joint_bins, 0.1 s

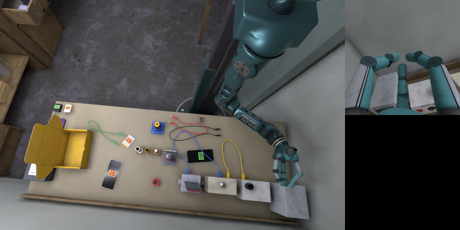R joints -53 -4 111 -124 -25 -112, 476 272 303, 100 3 -1, 1 -64 -77, 16, tips 0 -16 153, 14 8 152, -15 8 152. Torso joints 737. Base. Camera 498 -223 1072, -30 -4 -95, -16 99 1

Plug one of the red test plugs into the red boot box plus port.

129 129 127 128 129 129 29 128 128 128 128 128 128 128 128 128 128 117 128 120
